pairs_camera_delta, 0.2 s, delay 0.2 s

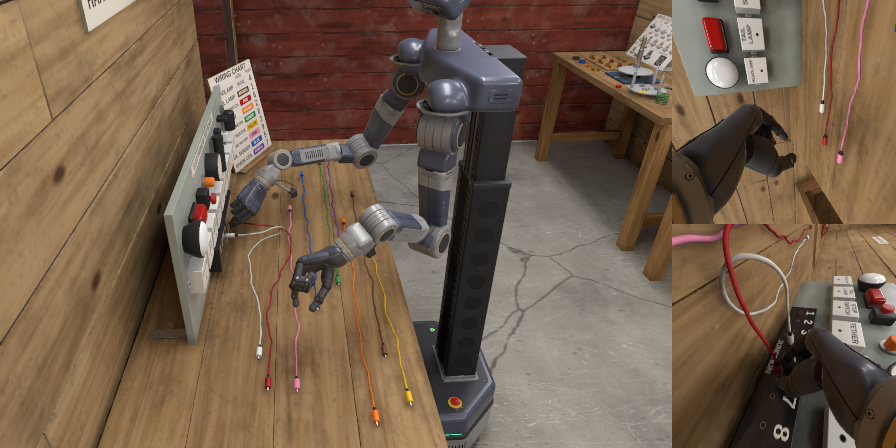R -315 -9 1660, -75 59 31, 5 52 -85, 4, tips 17 33 124, 16 60 126, 7 45 63, -10 43 56, -22 42 51. L -69 173 1176, -28 92 -27, 93 19 -31, 13, tips 15 -27 124, 15 -66 125, 6 -44 74, -10 -40 66, -21 -39 60. Base. Camera 1733, 0 -85 -52

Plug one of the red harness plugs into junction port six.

R: position x=-1 y=+0 z=+0 grip=+4 thumb thumb_x=-1 thumb_y=-3 thumb_z=+0 index index_x=-1 index_y=+3 index_z=+0 middle middle_x=+0 middle_y=-1 middle_z=+5 ring ring_x=+0 ring_y=-1 ring_z=+4 little little_x=+0 little_y=-2 little_z=+3 | L: position x=+0 y=+0 z=+0 grip=-1 thumb thumb_x=+0 thumb_y=+0 thumb_z=+0 index index_x=-1 index_y=+0 index_z=+0 middle middle_x=+0 middle_y=+0 middle_z=+1 ring ring_x=+0 ring_y=+0 ring_z=+0 little little_x=+0 little_y=+0 little_z=+0 | base forward=+0 left=+0 turn_left=+0.0
